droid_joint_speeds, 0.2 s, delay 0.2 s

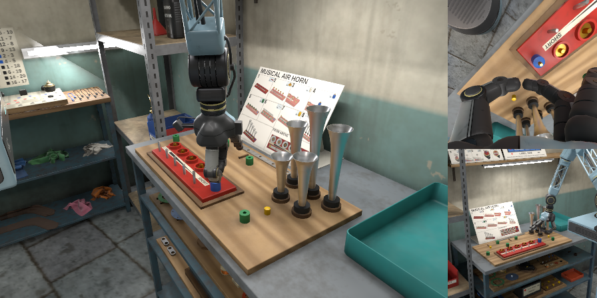R joints 16 44 21 126 -54 13 8, 584 40 114, 7 7 -100, 72 69 10, 2, tips 0 -15 158, 30 123 158, 0 10 160, -30 125 157. Torso joints 709. Base. Camera 211 -593 523, 48 77 -42, 84 -54 -4

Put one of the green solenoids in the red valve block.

[0.24, 0.00, 0.09, -0.01, 0.01, 0.07, -0.19, 0.88, 0.000, -0.044, 0.000, 0.000, 0.000, 0.000, 0.000, 0.048, 0.001, 0.000, 0.000, 0.000, -0.001, 0.000, 0.000, 0.00]
